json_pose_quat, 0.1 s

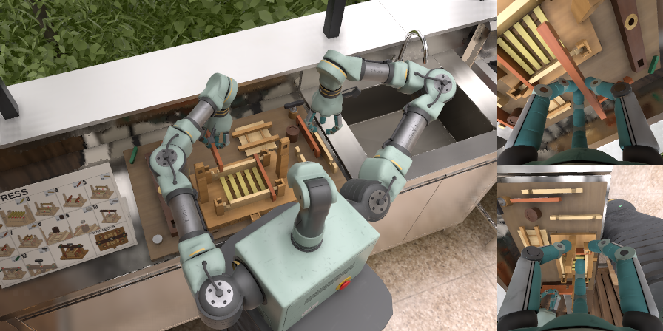R 328 -346 305, 0 1 -100, -69 73 0, 31, tips 0 -24 147, 20 11 147, -20 11 146. L 539 -89 197, 4 14 -99, 27 95 15, 10, tips 0 16 147, 8 -7 144, -8 -8 144. Base. Camera -245 350 1352, 46 -34 -82, -59 -81 0
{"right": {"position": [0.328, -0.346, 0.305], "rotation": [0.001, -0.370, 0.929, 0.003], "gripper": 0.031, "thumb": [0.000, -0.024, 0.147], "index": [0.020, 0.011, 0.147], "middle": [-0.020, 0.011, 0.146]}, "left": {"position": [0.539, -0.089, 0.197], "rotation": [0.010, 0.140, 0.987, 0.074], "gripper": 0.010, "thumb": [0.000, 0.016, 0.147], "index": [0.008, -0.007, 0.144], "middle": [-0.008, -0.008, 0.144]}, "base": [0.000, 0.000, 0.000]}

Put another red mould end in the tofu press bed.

{"right": {"position": [0.329, -0.344, 0.305], "rotation": [0.001, -0.370, 0.929, 0.002], "index": [0.020, 0.012, 0.147], "middle": [-0.019, 0.012, 0.146]}, "left": {"position": [0.478, -0.071, 0.164], "rotation": [0.014, 0.139, 0.985, 0.102], "gripper": 0.000, "thumb": [0.000, 0.009, 0.144], "index": [0.006, -0.003, 0.143], "middle": [-0.007, -0.004, 0.143]}}
